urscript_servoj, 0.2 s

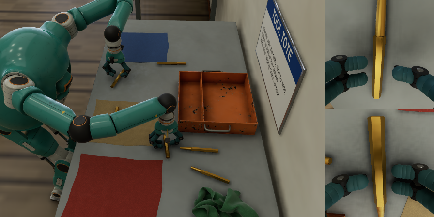R joints 110 55 -68 65 89 -94 -161, 649 -228 -1, -1 -1 -100, -96 -27 1, 27, tips 0 -22 129, 12 22 130, -12 22 130. L joints 119 72 -75 138 -79 85 82, 359 138 25, 0 0 -100, 98 -19 0, 28, tips 0 23 129, 12 -22 131, -12 -22 131. Torso joints 335. Base. Camera 760 -1021 1022, -11 69 -71, 99 15 0
servoj([1.9252, 0.9629, -1.1841, 1.1419, 1.5474, -1.6382, -2.8024]) # right
rq_move(200) # right
set_thumb([0.000, -0.022, 0.129]) # right
set_index([0.012, 0.022, 0.130]) # right
set_middle([-0.012, 0.022, 0.130]) # right
servoj([2.0847, 1.2563, -1.3061, 2.3998, -1.3859, 1.4839, 1.4255]) # left
rq_move(198) # left
set_thumb([0.000, 0.023, 0.129]) # left
set_index([0.012, -0.022, 0.131]) # left
set_middle([-0.012, -0.022, 0.131]) # left
set_torso([0.335])
set_base([0.000, 0.000, 0.0000])

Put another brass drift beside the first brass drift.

servoj([1.9242, 0.9616, -1.1852, 1.1398, 1.5473, -1.6384, -2.8035]) # right
rq_move(217) # right
set_thumb([0.000, -0.018, 0.129]) # right
set_index([0.012, 0.017, 0.130]) # right
set_middle([-0.012, 0.017, 0.130]) # right
servoj([2.0669, 1.2508, -1.3154, 2.4035, -1.4114, 1.4756, 1.4304]) # left
set_middle([-0.012, -0.022, 0.130]) # left
